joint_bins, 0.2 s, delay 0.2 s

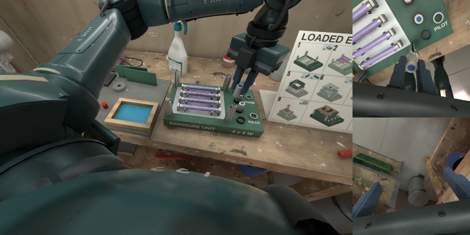R joints 104 92 -83 131 -77 106 -110, 289 -366 162, 1 -1 -100, 49 87 0, 110. L joints 101 28 -84 95 -79 100 53, 451 87 179, -1 0 -100, -28 -96 0, 19. Torso joints 382. Base. Head 36 50. Camera 91 45 426, 52 38 -77, 59 -81 0

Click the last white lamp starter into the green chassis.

128 128 128 128 128 128 128 255 116 124 121 126 117 117 128 1 128 128 128 128 128 128
